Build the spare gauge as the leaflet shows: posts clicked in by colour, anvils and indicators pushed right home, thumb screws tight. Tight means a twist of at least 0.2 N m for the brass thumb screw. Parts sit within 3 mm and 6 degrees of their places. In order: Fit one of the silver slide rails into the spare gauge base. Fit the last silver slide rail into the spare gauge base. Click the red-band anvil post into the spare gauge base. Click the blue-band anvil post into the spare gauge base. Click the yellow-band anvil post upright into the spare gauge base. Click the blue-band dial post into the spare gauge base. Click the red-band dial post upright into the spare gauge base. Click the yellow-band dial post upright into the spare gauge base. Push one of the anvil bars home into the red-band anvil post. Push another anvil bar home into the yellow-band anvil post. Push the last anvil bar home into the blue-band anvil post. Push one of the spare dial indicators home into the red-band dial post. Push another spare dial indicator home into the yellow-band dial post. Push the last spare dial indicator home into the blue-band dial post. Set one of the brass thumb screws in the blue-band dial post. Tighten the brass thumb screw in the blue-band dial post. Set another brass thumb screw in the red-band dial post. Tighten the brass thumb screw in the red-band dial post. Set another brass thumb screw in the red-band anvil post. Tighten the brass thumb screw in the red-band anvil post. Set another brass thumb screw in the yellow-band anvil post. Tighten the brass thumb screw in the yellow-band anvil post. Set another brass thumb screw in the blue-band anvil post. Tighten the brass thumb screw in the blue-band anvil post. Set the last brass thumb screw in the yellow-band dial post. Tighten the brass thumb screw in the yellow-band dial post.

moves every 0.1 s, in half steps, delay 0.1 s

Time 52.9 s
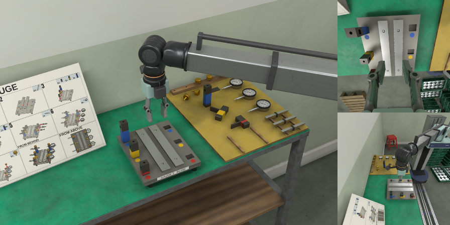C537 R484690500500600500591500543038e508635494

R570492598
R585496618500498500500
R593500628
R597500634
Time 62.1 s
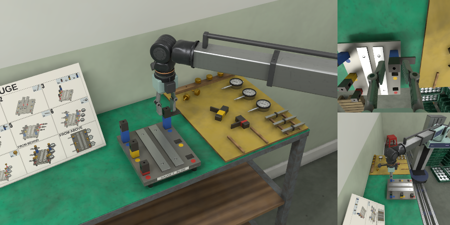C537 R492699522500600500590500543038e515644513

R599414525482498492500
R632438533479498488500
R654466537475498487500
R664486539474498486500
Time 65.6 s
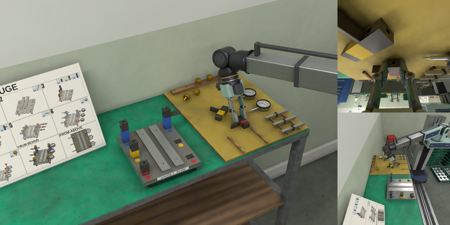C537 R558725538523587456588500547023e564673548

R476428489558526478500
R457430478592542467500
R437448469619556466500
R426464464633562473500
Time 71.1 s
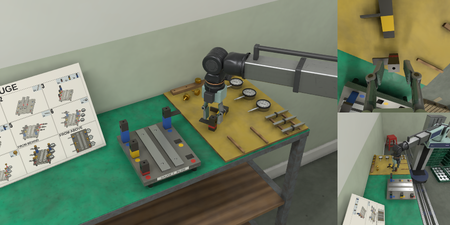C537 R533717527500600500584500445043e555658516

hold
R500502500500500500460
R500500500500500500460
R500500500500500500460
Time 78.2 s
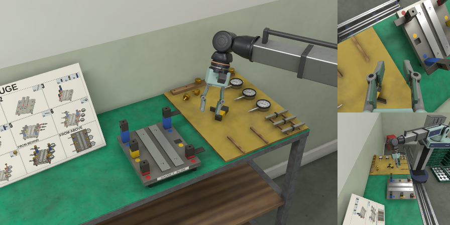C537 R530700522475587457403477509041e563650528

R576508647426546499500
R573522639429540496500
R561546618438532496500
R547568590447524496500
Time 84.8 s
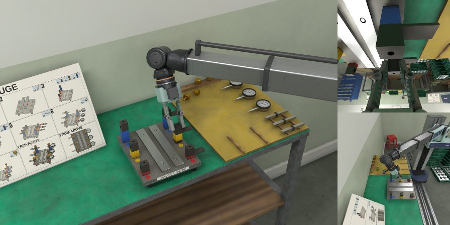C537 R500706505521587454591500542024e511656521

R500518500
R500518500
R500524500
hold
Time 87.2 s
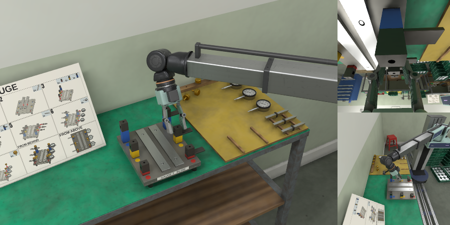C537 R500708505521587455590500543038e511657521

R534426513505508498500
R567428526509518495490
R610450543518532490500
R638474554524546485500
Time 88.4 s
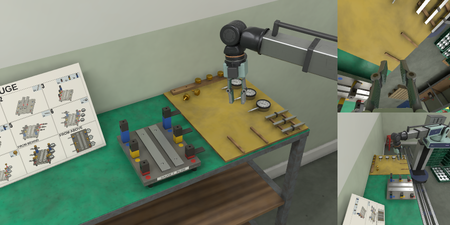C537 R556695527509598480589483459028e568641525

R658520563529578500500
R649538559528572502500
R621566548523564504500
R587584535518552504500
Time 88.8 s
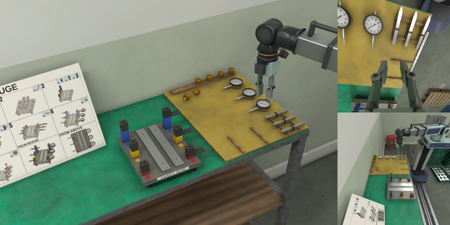C537 R581699537503600493563493423028e595642525

R548586520512536503500
R523574508508522501500
R507550503
R502528501
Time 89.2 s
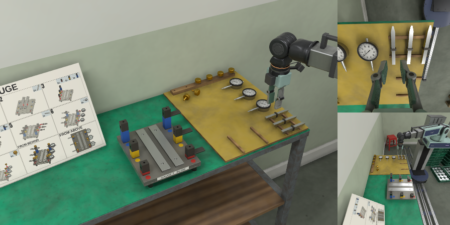C537 R589712540500600499546499411028e607653524

hold
hold
hold
R500520500
R500540500
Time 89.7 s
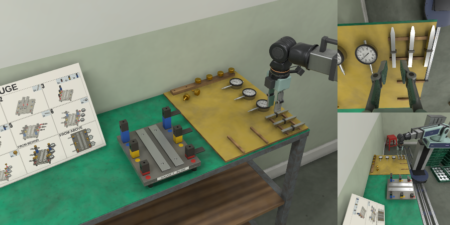C537 R589714541500600500545500411028e608656524

R501556498
R501558498
R500542500
hold
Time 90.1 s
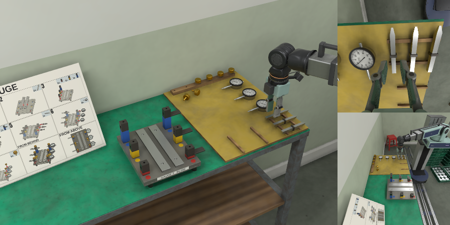C537 R589721540500600500545500411028e608662524

hold
R500502500500500500472
hold
hold
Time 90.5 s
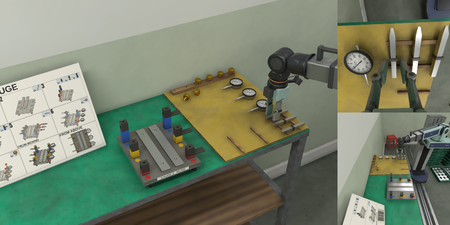C537 R589724541500600500545500411028e608664524

hold
hold
hold
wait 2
R500472500
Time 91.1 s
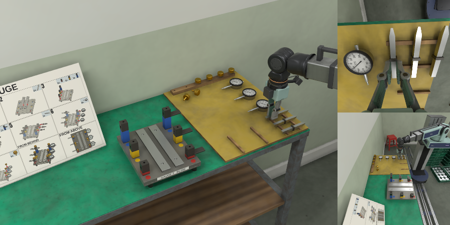C537 R589724541500600500545500411009e608664524

R497440497
R483402488
R462382476
R428388456
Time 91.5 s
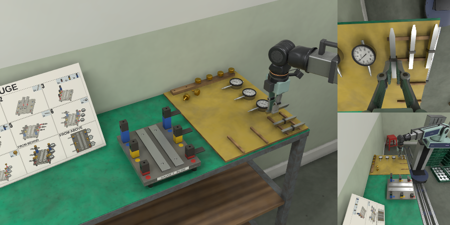C537 R588715540500600500545500411009e607658523

R395410437
R371444422
R355472412500502500500
R351490408
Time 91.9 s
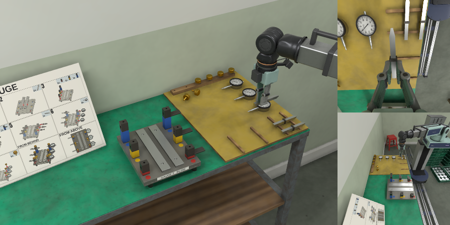C537 R572701530500600500545500411009e595645517

R349496407
R350498405
R351500406
R351500406
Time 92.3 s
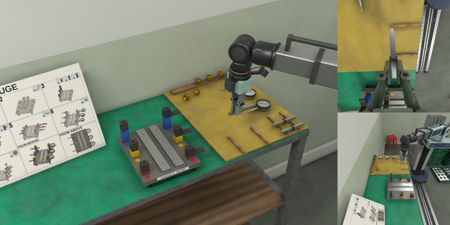C537 R548700515501600501545500410009e573644506

R351500408
R349500407
R349500407499502502500
R349500407
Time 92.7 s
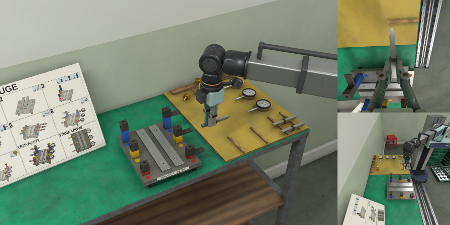C537 R524700501501600501544500410009e550644494

R351500408
R351500408
R351500408
R351500408
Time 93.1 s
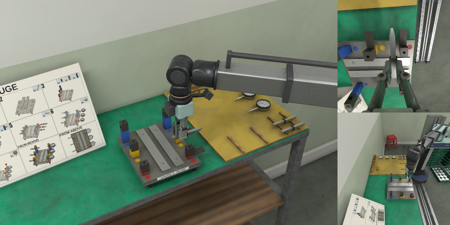C537 R500700486500600501544500410009e527644482

R351500408
R351500408498502499500
R351500408
R351504408
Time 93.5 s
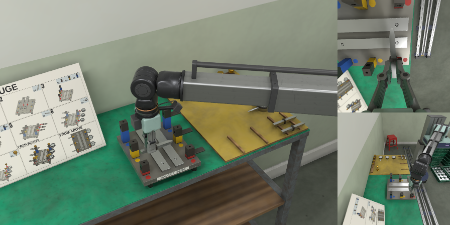C537 R476700471500600500543500410009e504644469

R358516411
R384542427
R420564448
R464566477
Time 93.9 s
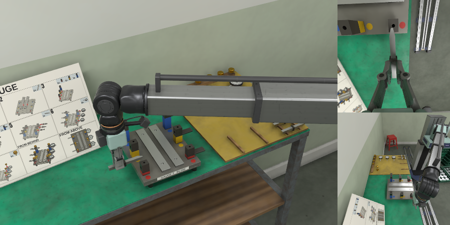C537 R454704458501600500543500410009e481646457

R497552497
R512530503
R513514506
R507506503
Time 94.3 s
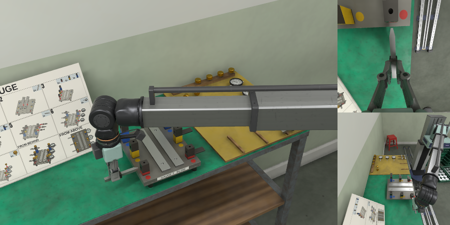C537 R453712456500600500543500410009e477654455

hold
hold
hold
R509498504
R520498509
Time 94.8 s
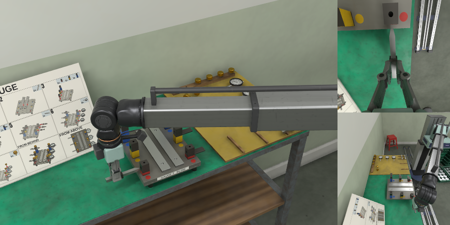C537 R453713457500600500543500410009e478655455

R531498514
R536500517
R539500520
R541500521
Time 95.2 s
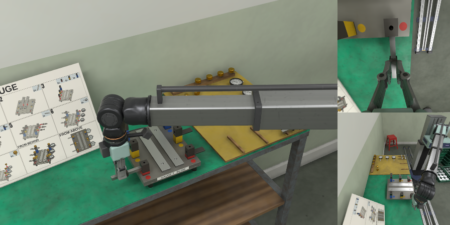C537 R458713459500600500543500410009e482655457

R541500521
R540500518
R535500516
R529500513
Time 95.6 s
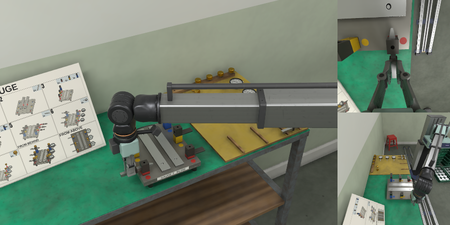C537 R464713462500600500543500410009e488655460

R520500509
hold
hold
R504500502500500500517
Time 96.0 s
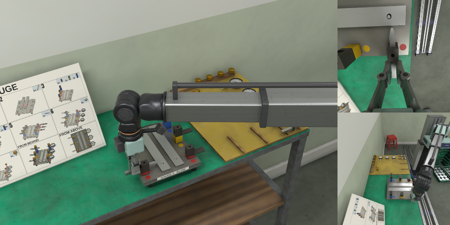C537 R467713463500600500543500410009e492655461

R502500501
hold
hold
hold
R498500499
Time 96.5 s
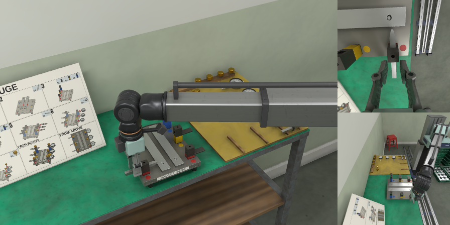C537 R467713463500600500543500410026e492655461

hold
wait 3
R500472500
R507448503
R543440517
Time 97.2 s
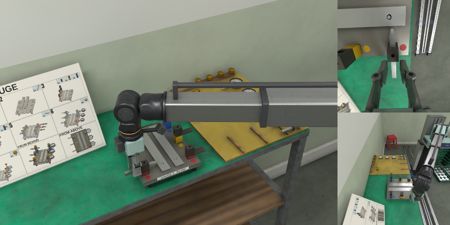C537 R467712463500600500543500410026e492655461

R585452536
R623474554
R645488563
R655496566
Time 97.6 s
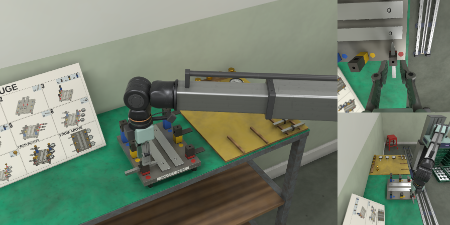C537 R477704468500600500543500410026e502647465

R658498567
R658500567
R657500569
R656500567501498498500
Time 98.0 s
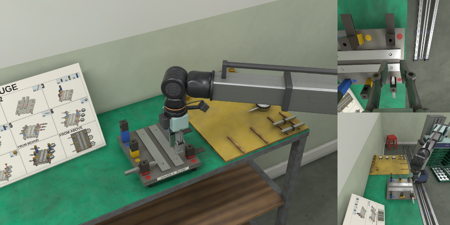C537 R502703478500600499543500410026e527647474

R657500569
R658500567
R658500567
R658500567
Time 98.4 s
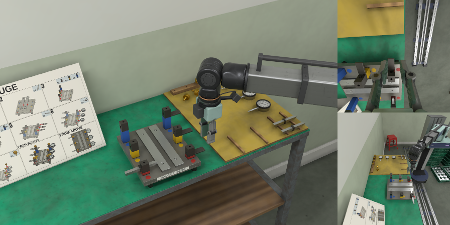C537 R527703489500600500544500410026e551647483

R658500567500498500500
R657500569
R658500567
R658500567
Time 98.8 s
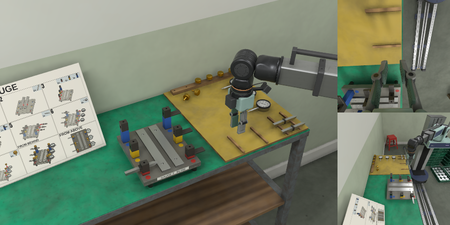C537 R553703500500600499544500410026e576647491

R658500567
R656504568
R652510567
R636526559
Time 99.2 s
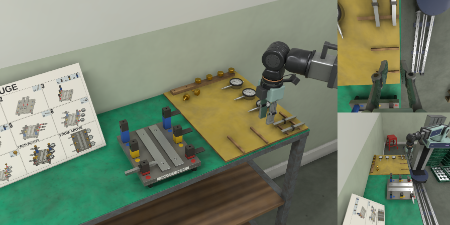C537 R578703511499600499545500411026e600647499

R615540548503498499500
R576552532
R541554516
R516542507501500498500
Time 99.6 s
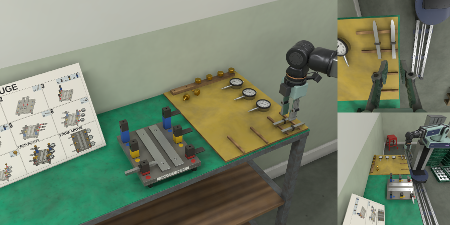C537 R598709519499600500545500411026e618651504

R505526502
hold
hold
hold
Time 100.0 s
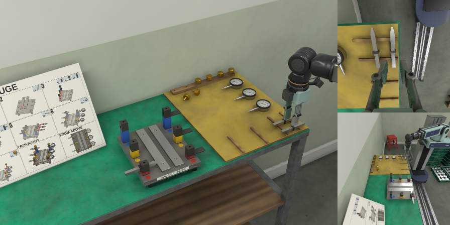C537 R600714520500600500545500411026e619656505

hold
R498520499
R498540499
R498556499
R499558502
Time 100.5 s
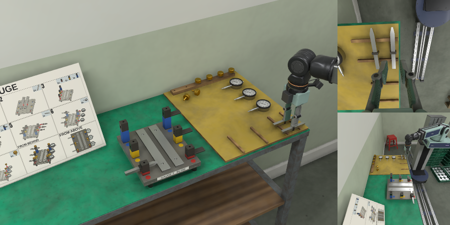C537 R600717520500600500545500411026e619658505

R500542500
hold
hold
R500500500500500500474
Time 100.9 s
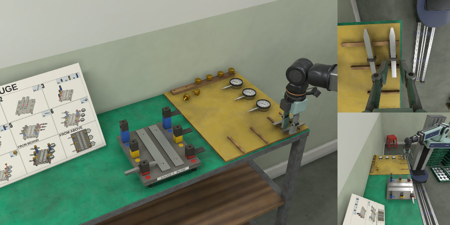C537 R600724520500600500545500411026e619664505

hold
hold
hold
hold
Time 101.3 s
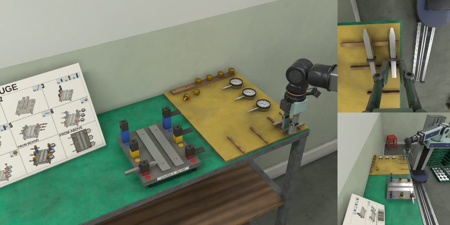C537 R600724520500600500545500411013e619664505

hold
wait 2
R500472500
R498438499
R488396497
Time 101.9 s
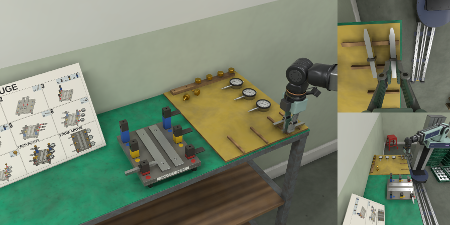C537 R599722521500600500545500411009e619663505

R471370491
R434370481
R398386469
R364422460
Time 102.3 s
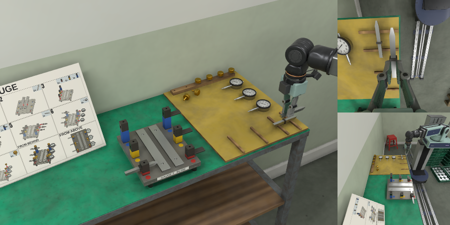C537 R594703519500600500545500411009e615649504

R341456454500502500500
R329480451
R325492449
R325498449
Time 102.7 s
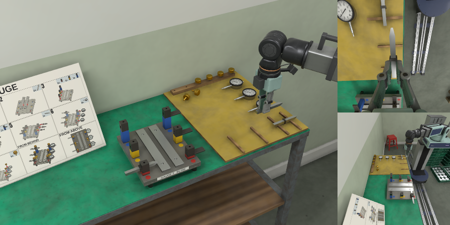C537 R569695512501600500544500410009e594641500

R326500447
R326500447
R324500447
R325500449
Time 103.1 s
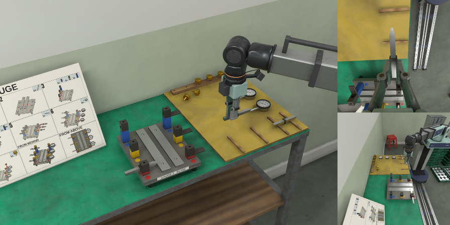C537 R541695504501600500544500410009e568640495

R325500449
R325500449499502502500
R325500449
R326500447
